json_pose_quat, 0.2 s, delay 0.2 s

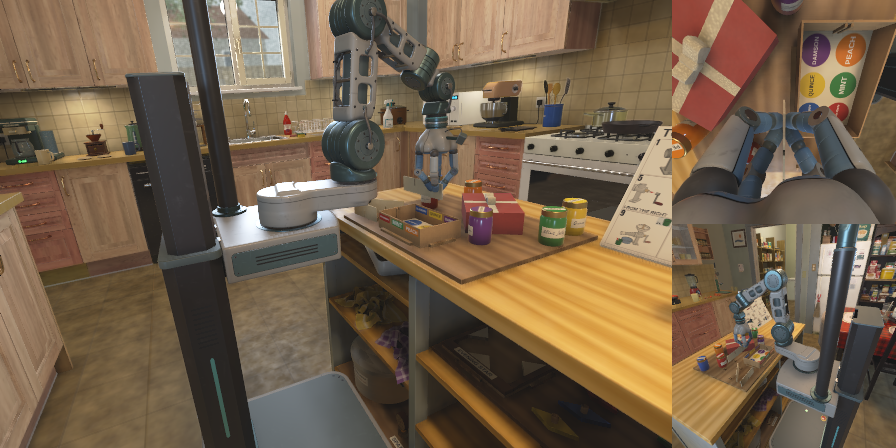R 497 16 124, 1 -2 -100, -73 68 -2, 4, tips 0 -12 157, 12 0 156, 0 12 157, -12 0 156. Base. Camera -132 -802 365, 34 88 -32, 92 -38 -6
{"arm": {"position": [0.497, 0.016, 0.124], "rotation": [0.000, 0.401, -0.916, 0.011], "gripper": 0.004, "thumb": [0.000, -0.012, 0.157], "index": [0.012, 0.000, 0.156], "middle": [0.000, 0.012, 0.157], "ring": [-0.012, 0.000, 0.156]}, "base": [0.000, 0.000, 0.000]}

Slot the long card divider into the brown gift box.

{"arm": {"position": [0.433, -0.060, 0.126], "rotation": [0.009, 0.402, -0.916, 0.016], "gripper": 0.000, "thumb": [0.000, -0.001, 0.151], "index": [-0.004, 0.000, 0.147], "middle": [0.000, -0.005, 0.147], "ring": [0.004, 0.000, 0.147]}}
